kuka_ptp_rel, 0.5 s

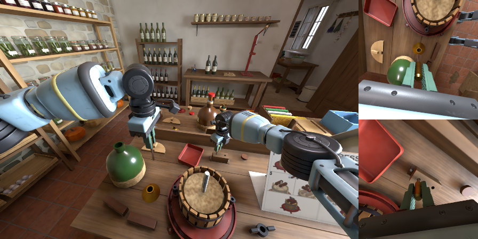R joints 102 17 -104 43 -84 74 -9, 650 -224 100, 1 -1 -100, 56 -83 1, 15. L joints 120 28 -83 101 101 -99 -27, 459 98 341, 0 0 -100, -98 19 0, 15. Torso joints 460. Base. Camera 169 0 635, 83 0 -56, 0 -100 0

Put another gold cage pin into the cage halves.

R: PTP_REL {A1 3.96, A2 2.31, A3 0.62, A4 4.87, A5 0.35, A6 3.30, A7 2.20}
R: GRIP(0.0)
L: GRIP(0.0)
